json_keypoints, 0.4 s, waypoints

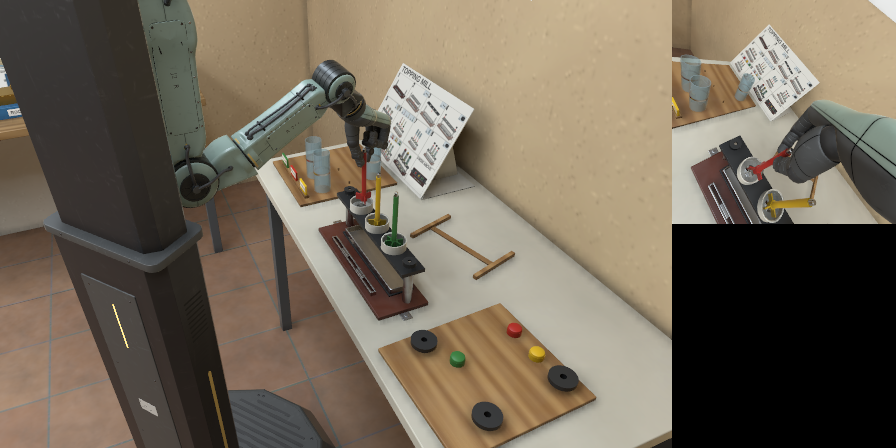R 452 -168 264, 0 0 -100, 98 -22 0, 0, tips 20 43 148, 22 69 150, 8 54 75, -13 51 68. Base. Camera -599 -684 898, 71 40 -58, 48 -88 -2
{"arm": {"points": [452.1, -167.5, 384.4, 442.6, -165.8, 264.3, 462.2, -170.2, 264.4], "thumb": [19.7, 43.2, 148.1], "index": [21.7, 68.9, 149.5], "middle": [8.4, 54.2, 75.4], "ring": [-13.4, 50.7, 67.7]}, "base": [0.0, 0.0, 0.000]}

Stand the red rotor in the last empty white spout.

{"arm": {"points": [454.0, -159.0, 380.5, 444.4, -157.3, 260.5, 464.1, -161.7, 260.6], "thumb": [21.4, 54.2, 145.0], "index": [23.4, 58.2, 145.8], "middle": [8.3, 53.7, 76.0], "ring": [-13.4, 50.5, 68.1]}, "base": [0.3, 0.0, 0.000]}
